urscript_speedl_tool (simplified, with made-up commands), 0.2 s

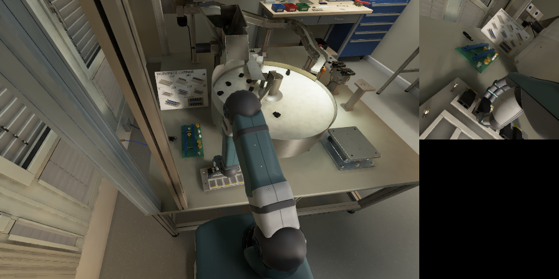R 42 874 474, -5 100 2, -18 -2 98, 34, tips 15 22 124, 24 71 125, 7 71 125. Base. Camera 919, 0 79 62, 100 0 0

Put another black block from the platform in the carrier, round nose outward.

speedl(in_tool([-0.001, -0.001, 0.016, 0.00, 0.00, 0.00]), a=5)
rq_move(204)
set_thumb([0.000, 0.000, 0.000])
set_index([0.000, 0.000, 0.000])
set_middle([0.000, 0.000, 0.000])
set_base([0.000, 0.000, 0.00])
